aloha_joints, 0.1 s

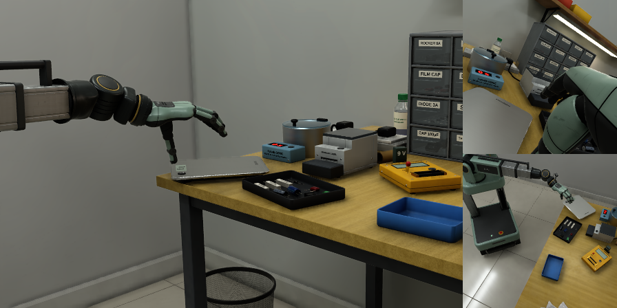R joints -58 86 90 85 125 37 -107, 522 592 92, 40 32 -86, 84 24 48, 96, tips 15 -12 123, 21 106 124, 4 106 125, -13 107 122. Torso joints 487. Camera 709 -728 364, -8 97 -22, 100 8 -4
[-1.013, 1.509, 0.090, 0.085, 2.188, 0.645, -1.863, 1.00, 0.015, -0.012, 0.123, 0.021, 0.106, 0.124, 0.004, 0.106, 0.125, -0.013, 0.107, 0.122, 0.487]

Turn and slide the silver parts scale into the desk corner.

[-1.055, 1.468, 0.088, 0.082, 2.164, 0.533, -1.957, 1.00, 0.015, -0.012, 0.123, 0.021, 0.106, 0.124, 0.004, 0.106, 0.125, -0.013, 0.107, 0.122, 0.487]
